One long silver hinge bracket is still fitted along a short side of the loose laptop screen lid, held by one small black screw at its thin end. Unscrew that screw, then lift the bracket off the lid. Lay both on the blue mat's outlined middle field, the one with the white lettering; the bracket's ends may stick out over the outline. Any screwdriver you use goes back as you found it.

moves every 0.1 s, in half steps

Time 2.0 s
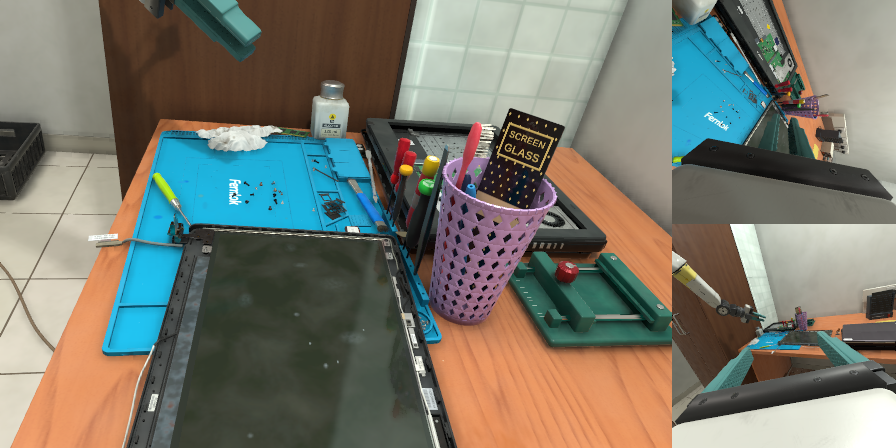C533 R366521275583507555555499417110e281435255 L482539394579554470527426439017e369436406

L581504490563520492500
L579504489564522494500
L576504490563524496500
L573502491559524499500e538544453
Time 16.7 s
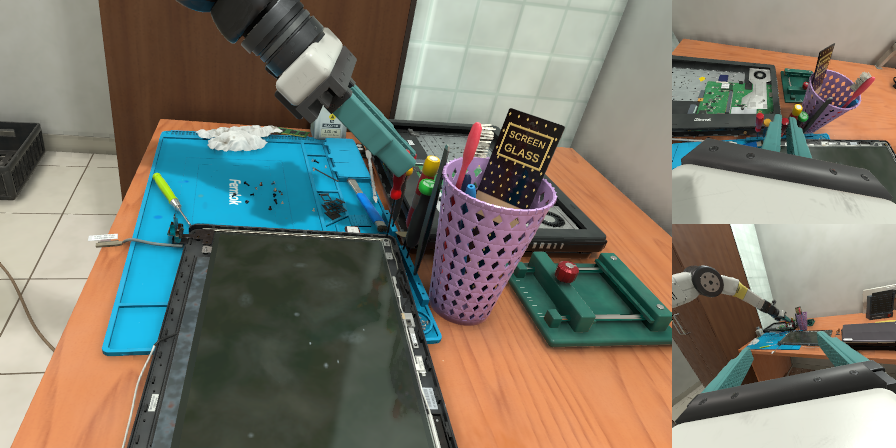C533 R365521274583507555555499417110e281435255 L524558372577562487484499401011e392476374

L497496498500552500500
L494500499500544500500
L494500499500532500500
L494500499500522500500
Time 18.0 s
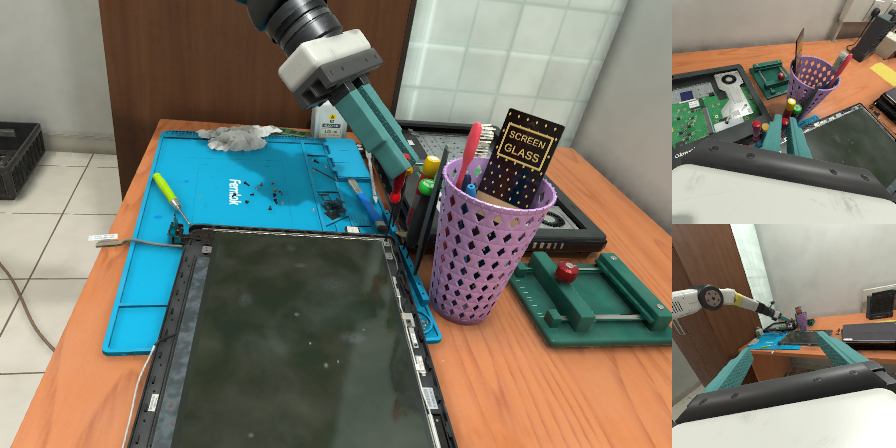C533 R366521274583507555555499417110e281435255 L524559372567563460449499414011e395488387

L497504501500470500500e495462457
L496504500500462500500
L495504501499460502500
L495504501499460502500
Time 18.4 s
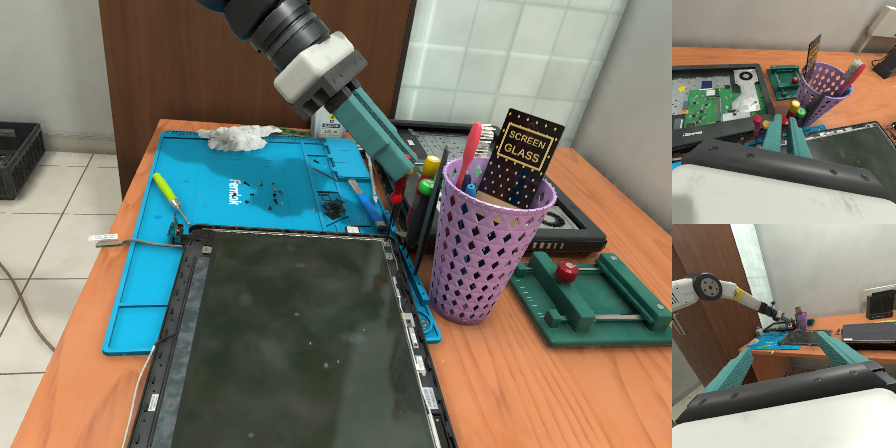C533 R366521274583507555555499417110e281435255 L524559372575562479473500404011e393478378

L495506501499462502500
L493508503499462502500
L493508503499460502500
L493508503499458502500
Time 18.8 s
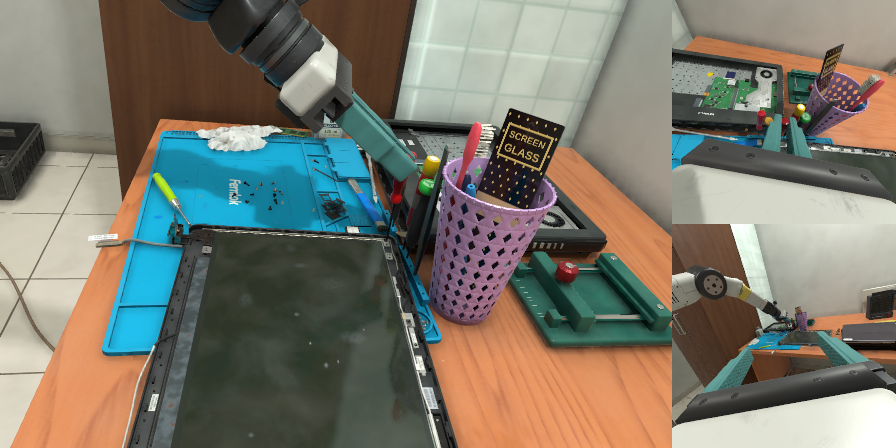C533 R365521274583507555555499417110e281435255 L524559373578562501501499400011e391479363

L493508503499460502500
L493506503500460500500
L495504501500460500500
L497504498502460501500
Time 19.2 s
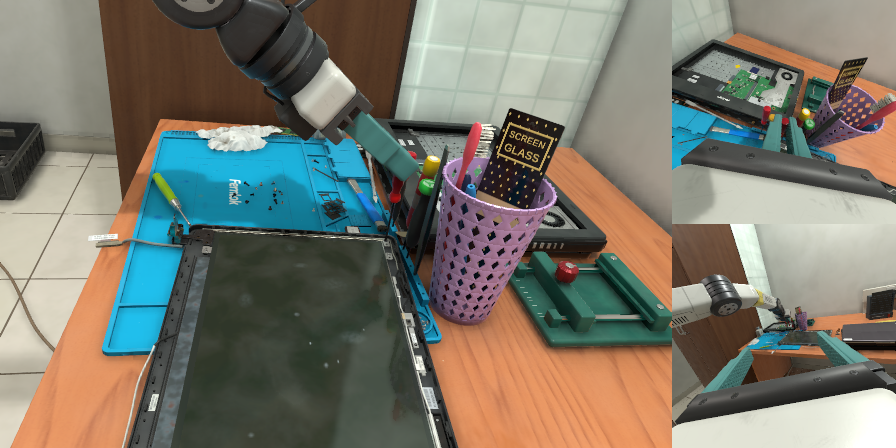C533 R366522274583507555555500417110e281435255 L524559374574563523530499405011e388496345

L494504499501462498500
L495496501501476498500
L495488501498496499500
L497486501498516499500
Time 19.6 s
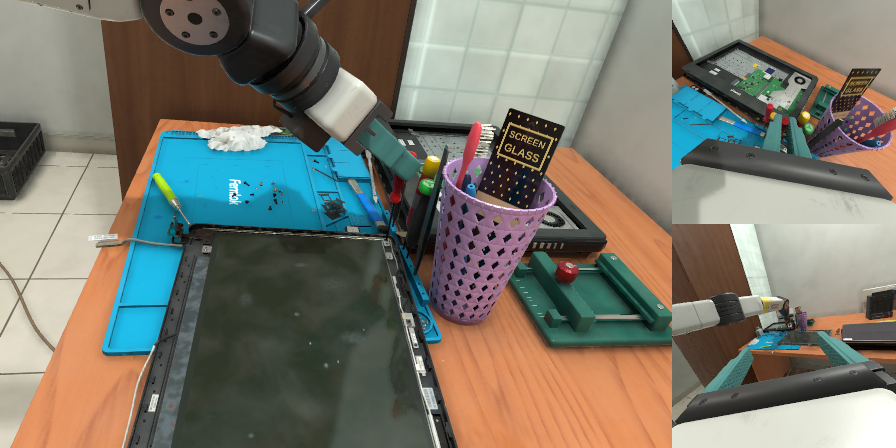C533 R365522274583507555555499417110e281435255 L524558373569563536546500411011e389504347

L499490497500530500500
L497496501500538500500
L495498501500540500500e507424530
L496500500499538502500
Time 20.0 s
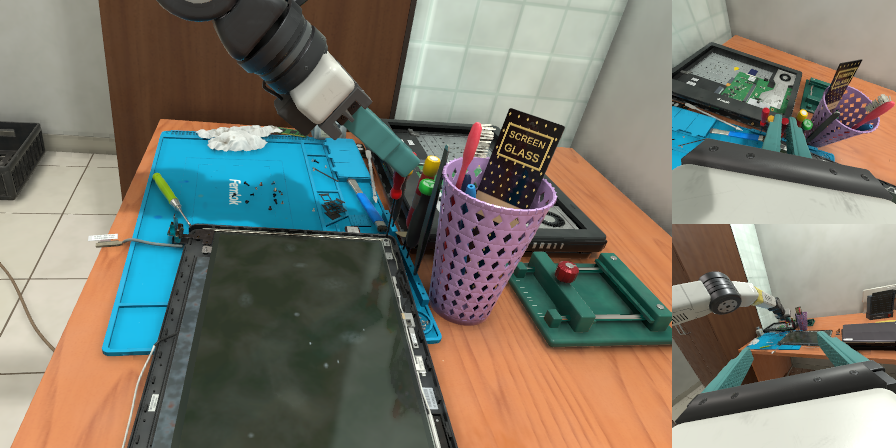C533 R366521274583507555555499417110e281435255 L524558373576562517522499402011e388489347

L496500500499540502500
L497496498500542500500
L498494496500542500500
L496496495500546500500
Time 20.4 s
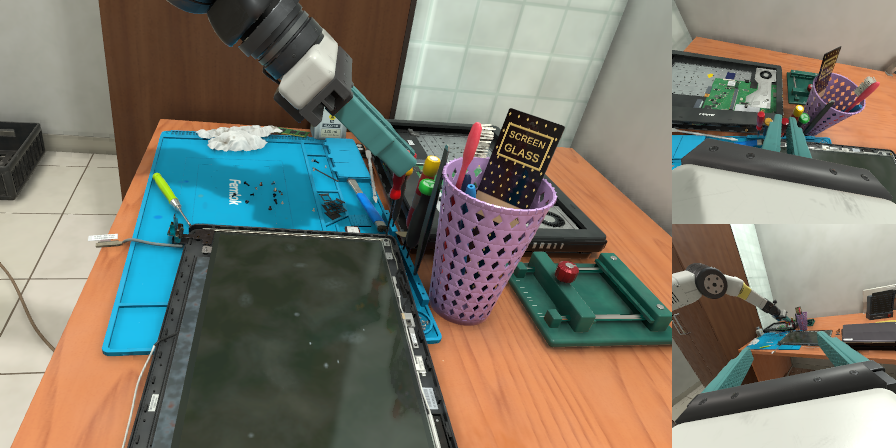C533 R365521274583507555555499417110e281435255 L524558373578563494493499400011e392476367

L498496496500554500500
L497496498498554499500
L494500499500546500500
L494502499500532500500
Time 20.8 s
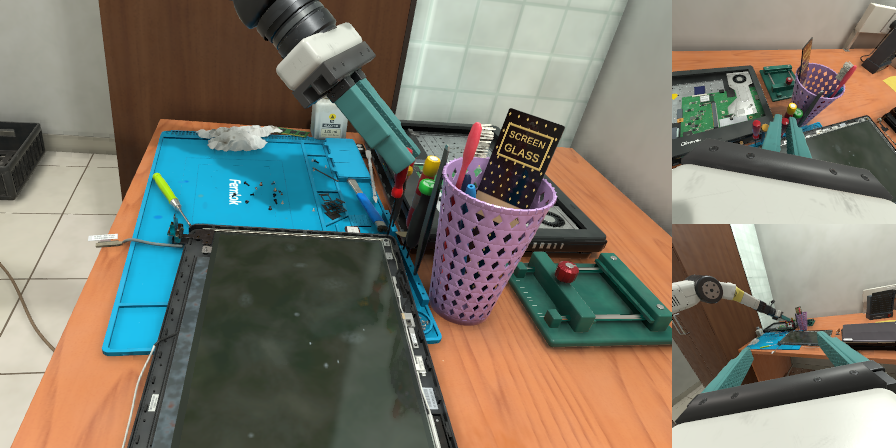C533 R366521274583507555555499417110e281435255 L524557372571562467458499409011e394482382

L495502501500522500500
L496500500500512500500
hold
L496496500
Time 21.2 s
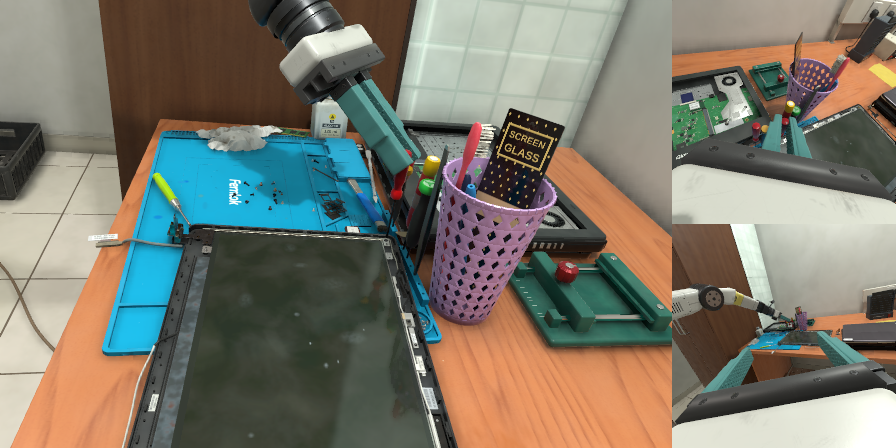C533 R366521275583507555555499417110e281435255 L524558372567563460449499414011e395488386

hold
hold
L496506500
L496514500501498498500
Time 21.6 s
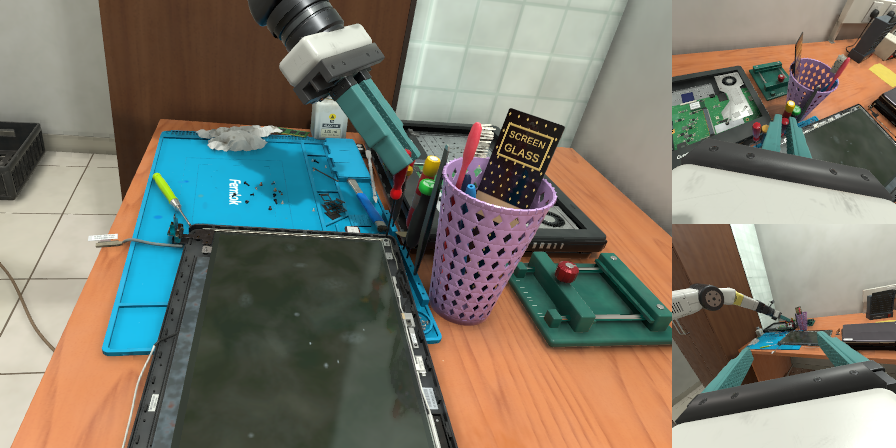C533 R366521274583507555555499417110e281435255 L524558372567563460449499414011e395488386

L497510501501484498500
L496504502500470500500
L495504501500462500500
L496504502499462502500
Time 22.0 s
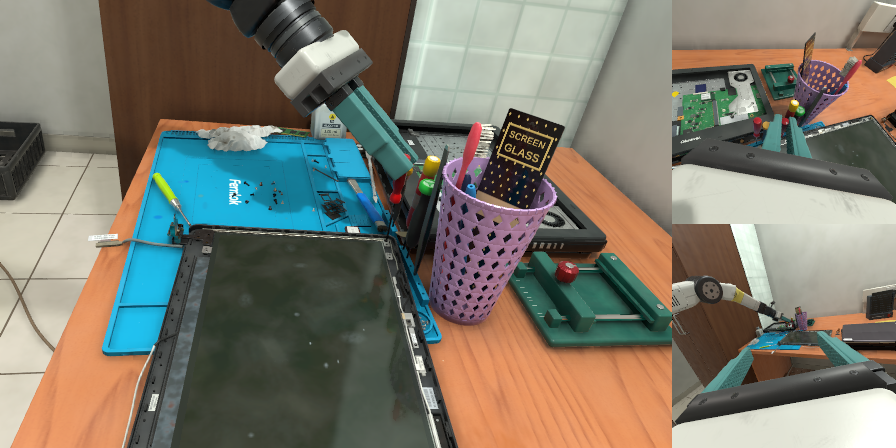C533 R365521274583507555555499417110e281435255 L524559372574562474466500406011e394480380

L495504501499462502500e493488442
L495506501499462502500
L493508503499460502500
L493508503499460502500
